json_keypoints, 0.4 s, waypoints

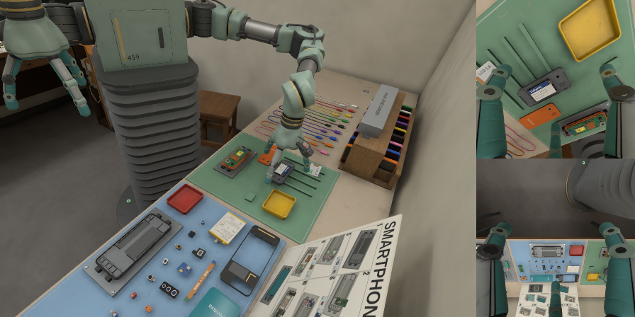R 390 -229 314, 0 0 -100, 0 100 0, 142, tips 0 -82 147, 71 41 147, -71 41 147. L 529 279 61, 2 -3 -100, 50 -87 4, 142, tips 0 82 147, 70 -41 147, -70 -41 147. Base. Camera 981 -130 584, -66 38 -65, 45 89 6
{"right": {"points": [390.2, -228.8, 434.0, 389.9, -309.8, 313.9, 389.9, -147.7, 314.0], "thumb": [0.0, -81.8, 146.7], "index": [70.7, 40.8, 146.7], "middle": [-70.7, 40.8, 146.7]}, "left": {"points": [527.2, 283.0, 180.6, 569.7, 208.7, 63.8, 489.2, 349.2, 57.5], "thumb": [0.0, 82.0, 146.9], "index": [70.2, -40.5, 146.8], "middle": [-70.4, -40.8, 146.7]}, "base": [0.0, 0.0, 0.000]}

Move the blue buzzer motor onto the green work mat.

{"right": {"points": [390.1, -228.9, 433.9, 389.9, -309.8, 313.9, 390.0, -147.7, 314.0]}, "left": {"points": [520.5, 281.3, 180.2, 558.7, 214.4, 63.0, 486.7, 340.2, 57.5], "thumb": [0.0, 69.3, 146.8], "index": [60.6, -34.9, 146.6], "middle": [-60.9, -35.1, 146.5]}}
